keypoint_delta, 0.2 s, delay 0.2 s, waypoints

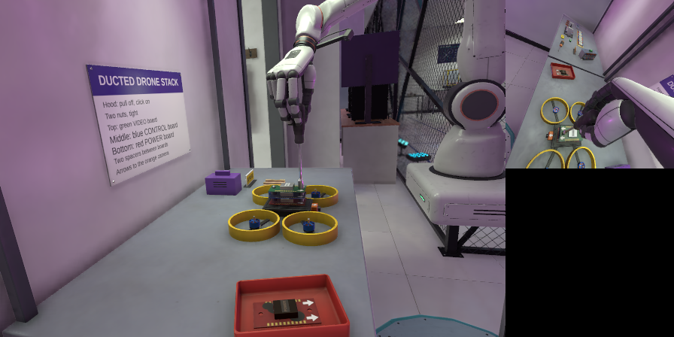R 120 73 817, 1 100 -1, -66 0 -75, 24, tips 22 43 176, 34 87 178, 9 89 178, -14 58 85, -30 58 77. Base. Camera 1215, -2 25 97, 100 8 0

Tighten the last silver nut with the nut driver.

R503498498491499484499499520t502516496i499493498m500493497r500501497l500501498 B500500500
